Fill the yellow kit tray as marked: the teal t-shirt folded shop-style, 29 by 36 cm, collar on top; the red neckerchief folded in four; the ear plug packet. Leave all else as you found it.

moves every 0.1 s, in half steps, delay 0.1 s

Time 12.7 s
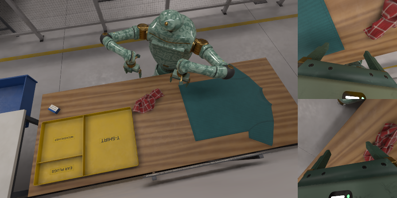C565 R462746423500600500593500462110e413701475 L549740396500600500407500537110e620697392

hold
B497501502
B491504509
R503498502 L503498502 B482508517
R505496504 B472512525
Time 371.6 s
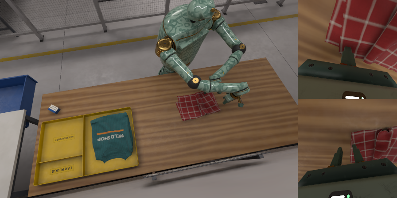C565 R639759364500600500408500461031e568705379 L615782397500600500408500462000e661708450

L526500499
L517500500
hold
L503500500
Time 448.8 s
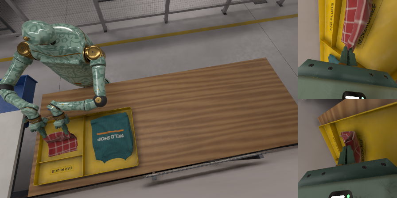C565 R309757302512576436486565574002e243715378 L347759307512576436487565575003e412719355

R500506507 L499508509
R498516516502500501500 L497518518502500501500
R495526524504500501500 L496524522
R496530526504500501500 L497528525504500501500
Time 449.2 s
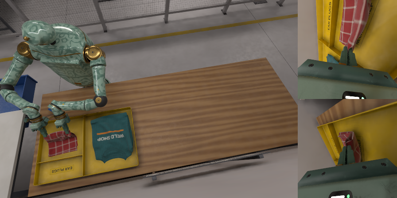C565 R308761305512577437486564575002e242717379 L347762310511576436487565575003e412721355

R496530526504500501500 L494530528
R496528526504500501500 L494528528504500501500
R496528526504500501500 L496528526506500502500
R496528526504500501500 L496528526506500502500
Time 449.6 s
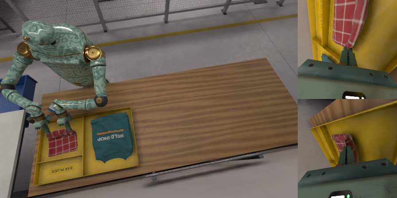C565 R307767311511579439486562577002e240719382 L345769316511579439486562577003e411725357

R497526525504502501500 L496524526506500499500
R496524522506500502500 L496522526506500499500
R496524522506500502500 L497522525506500502500
R496522522504500501500 L496520522506500502500
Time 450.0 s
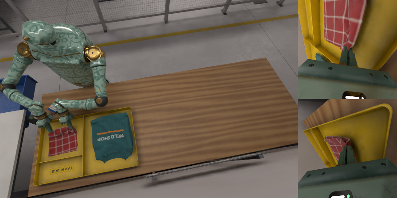C565 R306773316510581442486558580002e239722384 L344774321511581442486559580003e411728359

R496518519504500501500 L497516520504502501500
R497516518506502499500 L496514519504502501500
R498516516506502499500 L497512515504502501500
R498514513 L498510513504502498500
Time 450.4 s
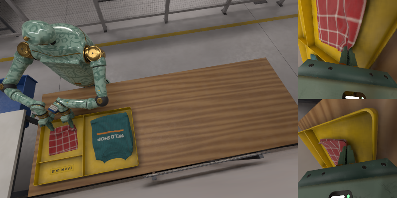C565 R306777319510583445486555582002e238723386 L344778325509583445486556582003e411730360

R497508510503502500500 L499508512
R499504509 L499506509503500500500
hold
hold
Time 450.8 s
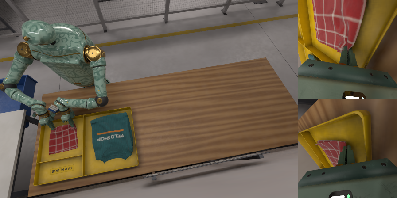C565 R305779321510584446487554583002e238724386 L343779327510584446487555583003e410730360

R500500500
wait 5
R501498498500500500505 L501502498500500500510
R501498496500500500509 L502500497500500500508
R501498496 L502500497
R501496498500500500505 L502498494502500501505
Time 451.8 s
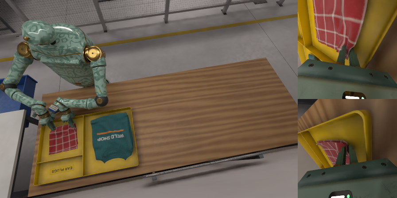C565 R306779320510584446487554583011e238724386 L343779327510584446487555583011e410730360

R500494500 L501496496
R499492502502500501500 L500494503502500501504
R499488509504500501500 L500488510503500500500e500490493
R498484516506500502503 L498482516506500499500
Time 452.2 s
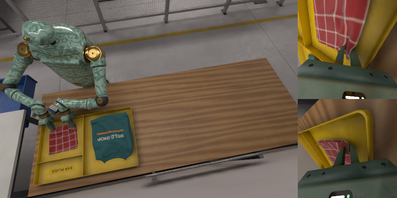C565 R305777321509585447487553584016e238723386 L344778327509584447487554583019e411729359

R497482518509500501500 L496478519509500501500
R497478518512500501500 L496476519510500503500
R498474516513500502500 L498472516513500502500
R499470512512498504500 L499468512513500502500
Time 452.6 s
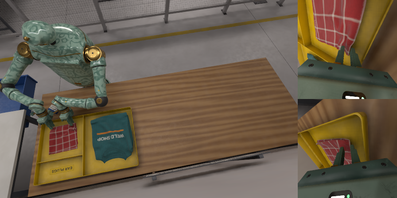C565 R305773324508588454487547587019e237719384 L343773330508588453486547587019e411726358

R500464507510498503500 L498462506512500501500
R501462506512500501500 L499460504510500503500
R500466503509500501500 L500466503509500501500
R500474500506500502500 L502476501
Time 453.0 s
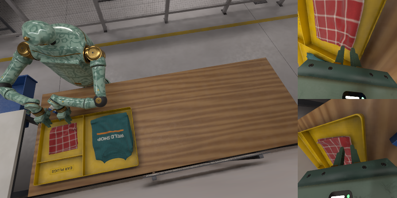C565 R305765325507592461485540591019e237713381 L343765332507592461485539591019e411721355

R500486500 L500488500503500500500
hold
L499498502
hold
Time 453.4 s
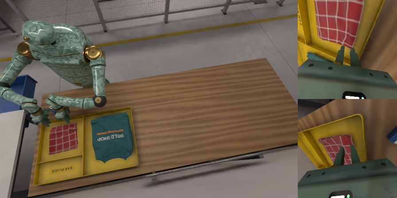C565 R305763325507593463485538591019e238712380 L343763332507593463486538592019e411719355

L501500498502500501513
L505504486508498503500
L509510474515496503520
L513516465521496505500
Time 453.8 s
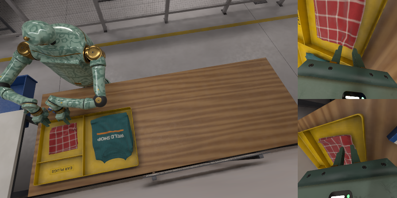C565 R305763325507593463485538591019e238712380 L344764329506595469484532593051e412720355

L515522459524494508516
L516528457525494506500
L515532459525496506512
L510536465525496506500
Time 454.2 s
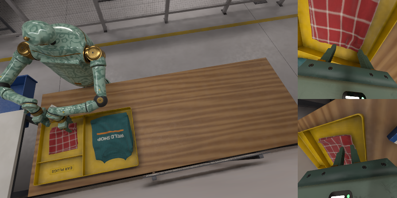C565 R305763325507593463485538591019e238712380 L347770319502599488479512597079e411722356

L508538476524498505500
L504536488513498502500
L501530496
R500498503 L500524500499500502500
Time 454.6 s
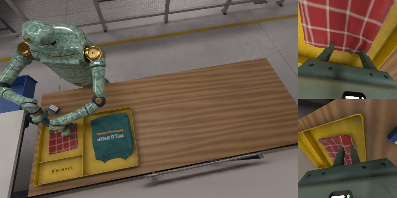C565 R305763325507593463485538591019e238712380 L348778316500600500477500597079e407725357

L502518501
L502510501
hold
L502506501
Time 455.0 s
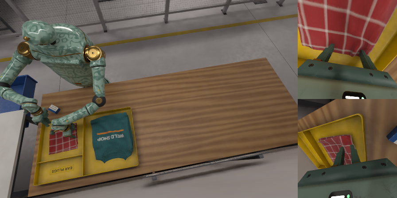C565 R305763326507593463485538591019e238712381 L348781316500600500477500597079e408726357

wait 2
L501504498501500498504
L502504497501500498508
L502504497500500500500
L502504497500500500504
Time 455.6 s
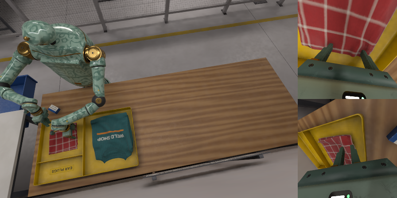C565 R305763326507593463485538591019e238712381 L348780315500600500477500597087e407726357

L502504497
L502504497500500500504
L502504497
L502504497500500500504
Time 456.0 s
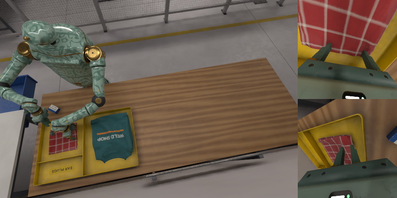C565 R305763326507593463485538591019e238712381 L348781315500600500477500597095e407725357

L501504496
L501504496500500500504
L502504497
L502504497500500500504
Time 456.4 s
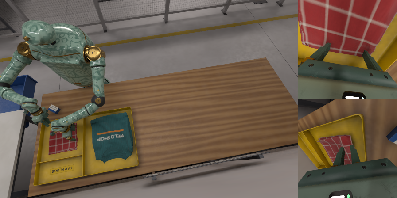C565 R305763326507593463485538591019e238712381 L349781314500600500477500597102e407725357

L502504494
hold
L501504498
hold
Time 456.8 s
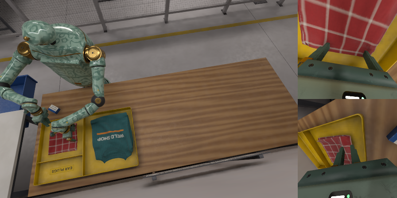C565 R305763326507593463485538591019e238712381 L349781313500600500477500597105e406725357

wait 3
R499498502500498503503 L502496501
R498496506499494504508 L502486501
R499494512495490506500 L500476500
R497492518496488509511 L500468500
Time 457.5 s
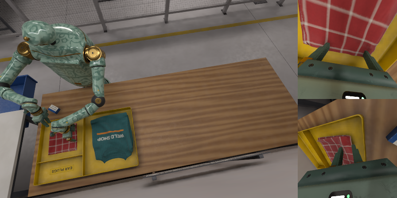C565 R305762326506593462481538591027e237712381 L349779313500600500477500597106e407724356

R496496526495482514500 L503464502496500499500
R495500531494478518510 L509462504492502497497
R495500538493476522500 L515462506491502499500
R494500542493476522510 L520460507491502499500e527492500
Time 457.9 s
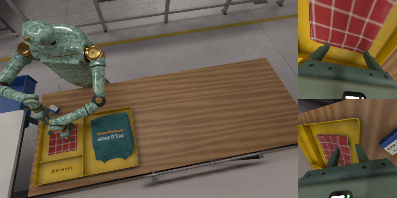C565 R303761332501591459464539585048e236711381 L350771313501600496478504597103e411721355

R493500544493476522500 L524462508490504497500
R491500546493476522509 L527464510491504496500
R493500544496478522500 L531466508492502497500
R493502544496478522508 L534468505491502499500
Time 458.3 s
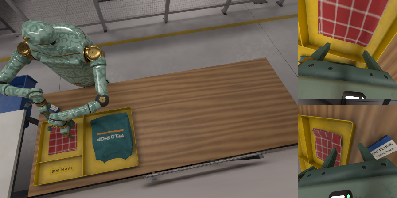C565 R302761342494588454443535574067e235710382 L356763315502599488481512597103e419718355

R492506541499480522500 L540470507488504499500
R489508539501482523506 L545472506487506501497
R490510537502482521500 L554474504487506501500
R490514537502482521507 L561474508487506501500
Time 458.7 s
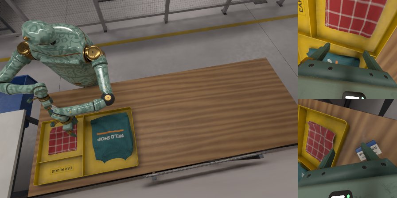C565 R300763351487586451427525564081e235710382 L365756316502598479484521596100e430716358

R490520537502482524500 L569476508487506501500
R490522537502482524507 L576478508487506501500
R490522535502482521500 L583478509487506501500
R489522532502484521504 L583478509488504499500e572498547
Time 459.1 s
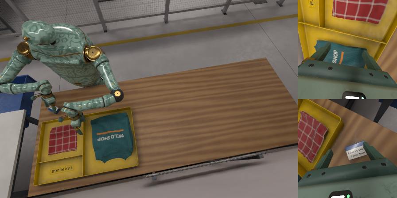C565 R298767359479584450416510553095e238712380 L381751317500595469488531594100e447714366

R491520526501488516500 L567486507491504499500
R494514518502490511500 L546492504493504500500
R496506509 L523494502
hold
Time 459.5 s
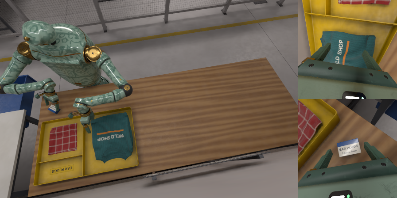C565 R296771364475582449410500544099e240714380 L394748318499593462491537592100e456714373

hold
R500500500
R500502500499500502497
R500510497499500502497
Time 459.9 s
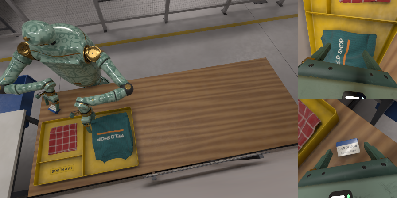C565 R296771364475582449411500545099e240714379 L394748318499593463491537592100e456714373

R499518494500500500500
R499524492
R499526492500500500495
R498524493
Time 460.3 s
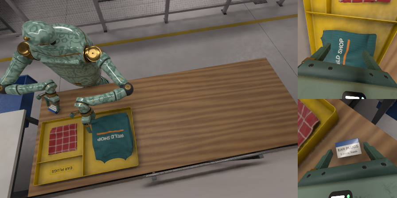C565 R296775362474582449411500545091e240717381 L394748318499593463491537592100e456714373

R498520496
R500514497
R498508499
hold
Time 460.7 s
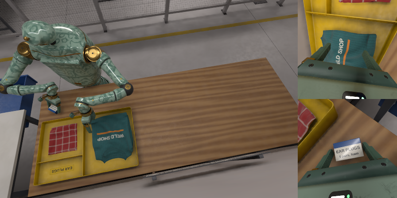C565 R296780361474582449411500545091e239718382 L394748318499593463491537592100e456714373

hold
R502500501
hold
R500500500500500500497
R499498502500500500496
hold
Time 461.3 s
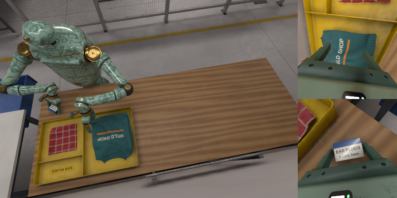C565 R295780361474582449411500545087e239718382 L394748318499593463491537592100e456714373

R500500500500500500497
R500500500
R502500501500500500497
hold
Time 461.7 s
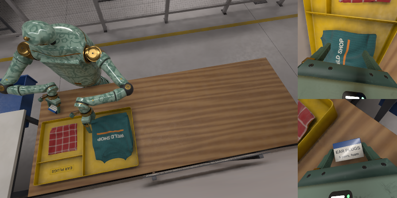C565 R295780361474582449411500545081e240718382 L394748318499593463491537592100e456714373

R499498502500500500497
R499498502
R500500500498500499497
hold
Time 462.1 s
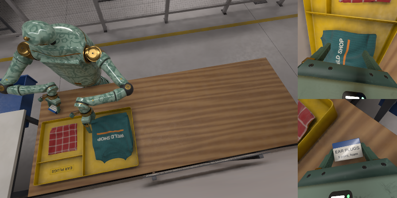C565 R295780361474582449411500545075e239719382 L394748318499593463491537592100e456714373

R500498500500500500497
hold
hold
R500500503
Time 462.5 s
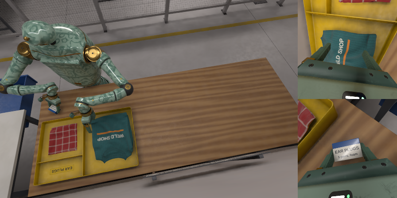C565 R295780361474582449411500545074e239718382 L394748318499593463491537592100e456714373

hold
hold
hold
R500492500
R500482500
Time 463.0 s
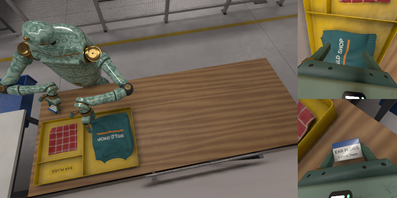C565 R295780361474582449410500545074e239718382 L394748318499593463491537592100e456714373

R500470500500498500500
R498460499
R494448488500496500500
R490440473500492500500
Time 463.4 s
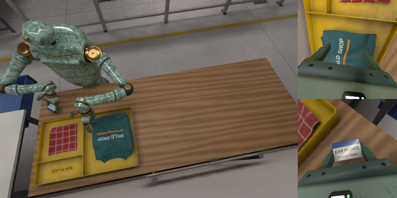C565 R295772361475582448410500543074e237713381 L394748318499593463491537592100e456714373

R487446463500488500500
R487458456500486500500
R489468447500484500500
R490474439500482500500
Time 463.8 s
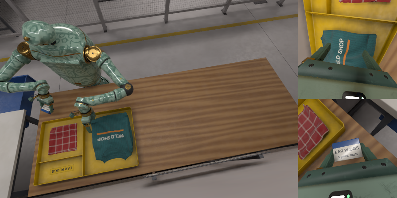C565 R293762352480582447406500535074e231705384 L394748318499593463491537592100e456714373

R491478427497482500500
R492482420497480500500
R492486410500480500500
R492488405498482499500
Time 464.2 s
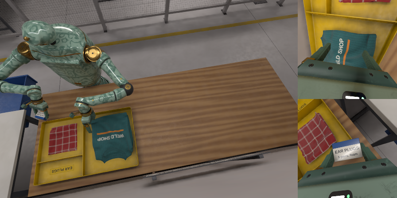C565 R290758335488582444402500521074e229703386 L394748318499593463491537592100e456714373

R493492421498486499500
R494494444498490499500
R498496472498494499500
R500500493
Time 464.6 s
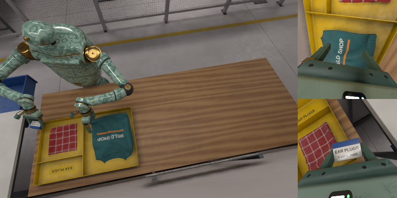C565 R289756319493582443401500512074e229702385 L394748318499593463491537592100e456714373

hold
hold
B500500501
B502502510
B505504526
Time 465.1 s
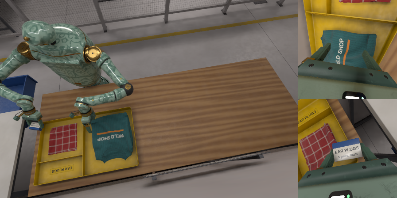C565 R289757319494582443401500511074e230702383 L395748318499593463491537592100e457714374

B508507543
B510510555
B511511561
B510510561
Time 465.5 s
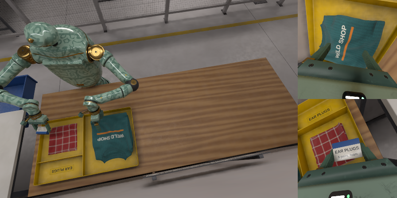C565 R312757308502582443400500497074e246702361 L416748322504593463478537590100e472714388

B509509553
B507507540
L499498502 B504504523
hold
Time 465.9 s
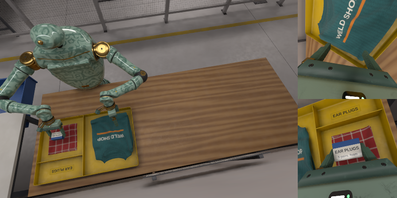C565 R337757300510582444402500483074e261702346 L438748330509593464465537586100e482714401

hold
hold
hold
hold
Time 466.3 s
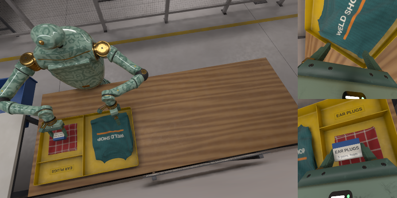C565 R337757300510582444402500482074e261702346 L438748330510593464465537586100e482714401

hold
hold
R499498477
R500498453
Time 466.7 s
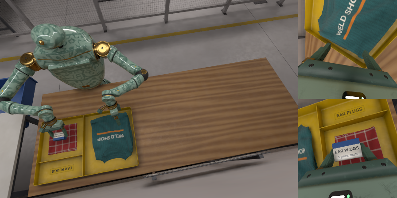C565 R337757300510582444402500482074e262702346 L438748330510593464465537586100e482714401

R500500433
R498500422
R500500418
R501500421
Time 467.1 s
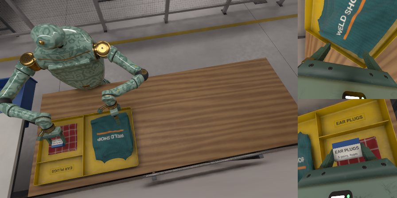C565 R337757284510582444402500482074e267703344 L438748330510593464465537586100e482714401

R502500422
R504504424
R504510424
R504514424
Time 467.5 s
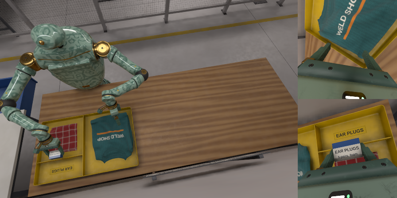C565 R337759267510583445402500482074e276704340 L438748330510593464465537586100e482714401

R505518432
R506522445497500500500
R504528461
R503534472
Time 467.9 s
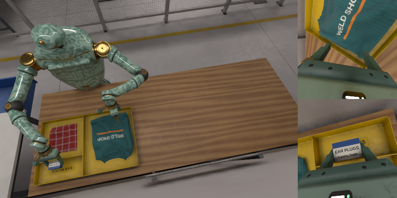C565 R338764253510582444402500482074e288707338 L438748330510593464465537586100e482714401

R504538481
R504540488498500499500
R502534494
R498528499
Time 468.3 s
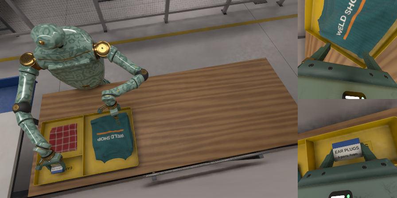C565 R339772249510582444402500482074e294711339 L438748330510593464465537586100e482714401

R499524502
R500522500
R500518500
R502514501
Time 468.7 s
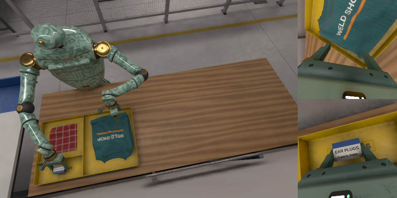C565 R339778249510582444402500482074e297713339 L438748330510593464465537586100e482714401

R500508503
R499504502
hold
hold
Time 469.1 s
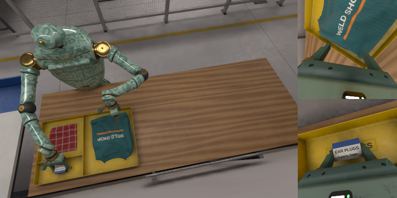C565 R339780249510582444402500482074e297714340 L438748330510593464465537586100e482714401

hold
hold
hold
R500498500500500500525
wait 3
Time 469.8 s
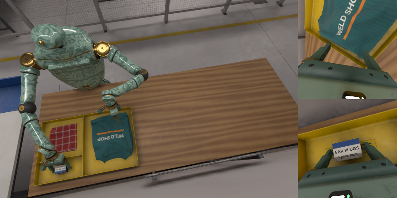C565 R339780249510582444402500482099e297714340 L438748330510593464465537586100e482714401

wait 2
R499490502
R499478504
R498466506 L502496504
R499458509e472474494 L505494504
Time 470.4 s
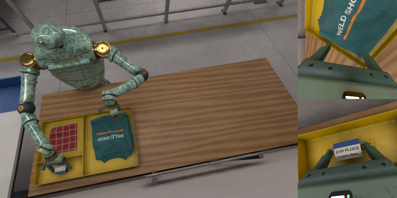C565 R339777250510582444402500482099e294712339 L438748330510593464465537586100e482714401

R497452515 L506494505
R496448519 L510494507
R496444526 L517492510
R494444535 L523490512
